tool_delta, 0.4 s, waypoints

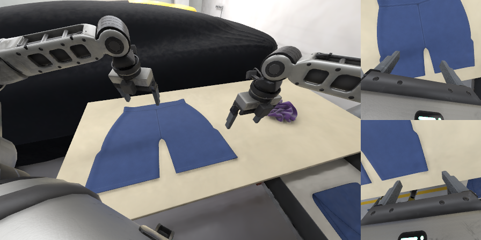R 219 323 305, -2 100 9, 97 0 24, 101. L -135 273 367, 3 97 25, 99 1 -17, 101. Base. Head 23 46. Camera 719, 0 72 70, 100 0 0

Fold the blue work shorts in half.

R500500500500500500487 L578525533502514493487 B500500500 E500500
